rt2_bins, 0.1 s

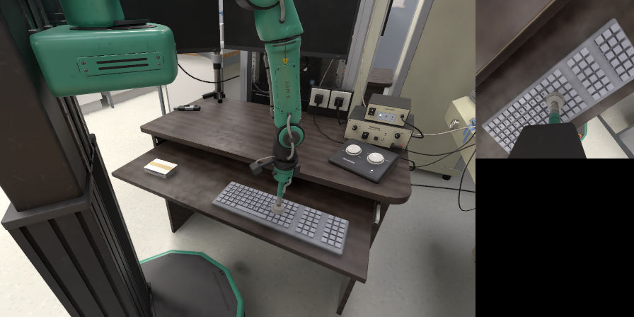R 395 -49 637, 1 5 -100, 4 -100 -5, 0. Camera 48 -501 1168, 36 77 -53, 91 -42 0

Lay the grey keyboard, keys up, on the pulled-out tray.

0 129 127 127 128 128 128 0
